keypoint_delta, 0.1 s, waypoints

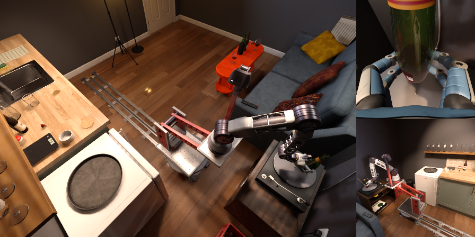R 884 1176 407, 84 51 -19, -22 0 -98, 59, tips 19 -38 146, 18 37 146, -18 36 146, -18 -37 147. Base. Camera 1342, -3 81 58, 100 4 0

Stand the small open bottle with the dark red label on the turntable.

R499502500498500495500501504t500499500i500500501m500500501r500499500 B500500500
